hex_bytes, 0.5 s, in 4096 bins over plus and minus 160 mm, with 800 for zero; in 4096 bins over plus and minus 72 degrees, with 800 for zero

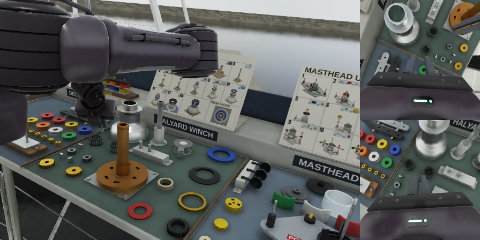R -228 376 867, 0 77 64, 100 0 0, 7. L -317 317 1006, 41 91 -7, -18 0 -98, 25. Base. Camera 501, 3 37 93, 100 -8 0

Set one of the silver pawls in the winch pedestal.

74ACB153D9AB8015F5FFF800800800800800800C6A800800800
